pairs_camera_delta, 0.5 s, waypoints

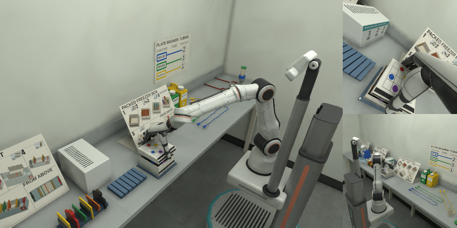R -82 190 1342, -6 86 51, -79 -35 50, 136, tips 21 -21 174, 30 151 176, 6 147 178, -17 146 172, -39 141 149. Base. Camera 945, 4 -86 -50

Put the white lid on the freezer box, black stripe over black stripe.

position x=+1 y=+23 z=-5 rotation rx=-0.5 ry=-1.0 rz=+0.8 grip=-3 thumb thumb_x=+0 thumb_y=+5 thumb_z=+1 index index_x=+0 index_y=-1 index_z=+1 middle middle_x=+0 middle_y=-1 middle_z=+0 ring ring_x=+0 ring_y=-2 ring_z=+1 little little_x=+0 little_y=+2 little_z=-1 | base forward=+0 left=+0 turn_left=+0.0
